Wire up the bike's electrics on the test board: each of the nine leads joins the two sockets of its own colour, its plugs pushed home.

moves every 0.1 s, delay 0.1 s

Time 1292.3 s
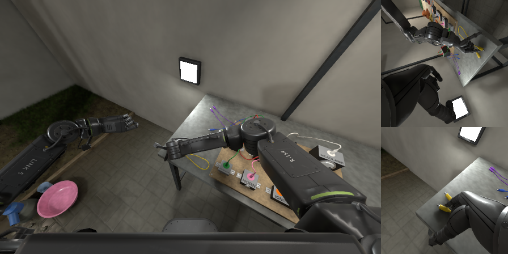C551 R471654331458591491526521594052t512496605i512583606m505536563r492534556l482533550e553581306 L436601340514550586401500516032t512491591i513430592m505463562r492466556l482467549e379587240 E500550

R498500486
R498499490
hold
hold
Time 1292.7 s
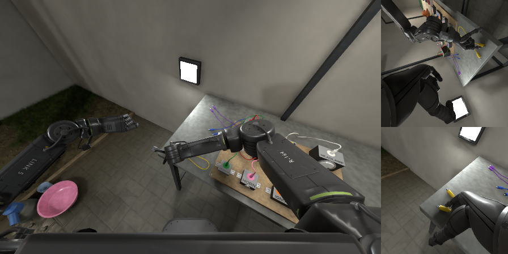C551 R470654328458591491526521594052t512496605i512583606m505536563r492534556l482533550e553582306 L436601340514550586401500516032t512491591i513430592m505463562r492466556l482467549e379587241 E500550

hold
hold
hold
R501495500501500499500t501503498i500497498
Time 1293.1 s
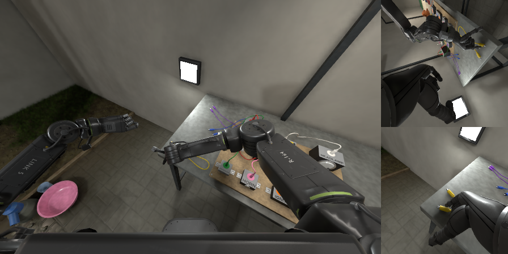C551 R470654328458591491526521594052t512496605i512583606m505536563r492534556l482533550e553582306 L436601340514550586401500516032t512491591i513430592m505463562r492466556l482467549e379587241 E500550

R502491500502500499500t501507494i500491491
R502486499503500499500t500511488i500491488
R503486499504500499500t500511487i501491487
R504490499504499499500t500511491i501491493
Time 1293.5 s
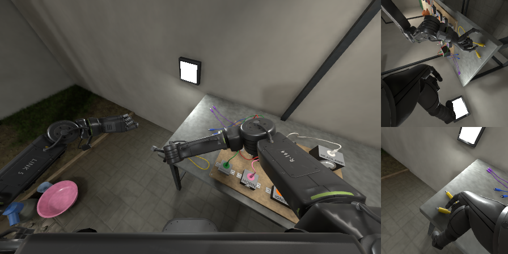C551 R470651328460591494526518595034t513507595i513571594m505536563r492534556l482533550e553581306 L436601340514550586401500516032t512491591i513430592m505463562r492466556l482467549e379587241 E500550

R505495500504499499500t501511496i501489497e500495502
R506499502504500499500t501510499i501490500
R507501503504500499500t501511500i501489500
R508501504503500499500i501495500
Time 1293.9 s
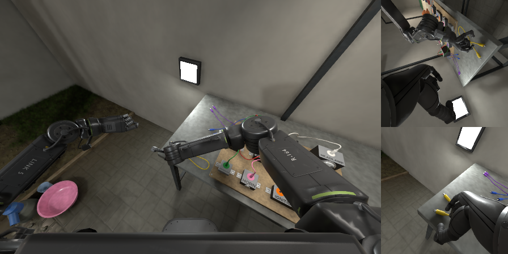C551 R472650329461592498526513596015t514519591i514558592m505536563r492534556l482533550e554579307 L436601340514550586401500516032t512491591i513430592m505463562r492466556l482467549e379587241 E500550

R509502503503500499500i501495500
R509502504503500499500i500499500
R509502503504500499500t500497499i501494498m500500499r500500499l500500499
R509502504504500499500i500498500r500500499l501500500
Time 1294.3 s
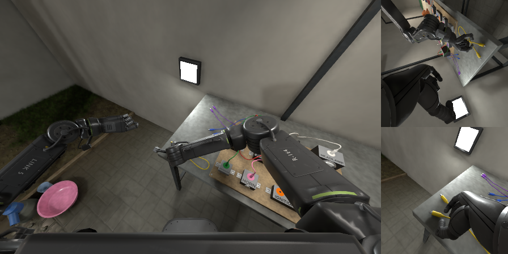C551 R475651330462592501526510596009t514524591i515554592m505536563r492534556l482533550e555580307 L436601340514550586401500516032t512491591i513430592m505463562r492466556l482467549e379587241 E500550

R509502503504500499500t500500499i500499499
R508502503504500499500t501507498i501494498m500500499r500500499l500500499
R507501503504500499500t500501500i499501500m500500501r500500501l500501500
R507501502504500499500t500502500i500498500m500500501l500501500
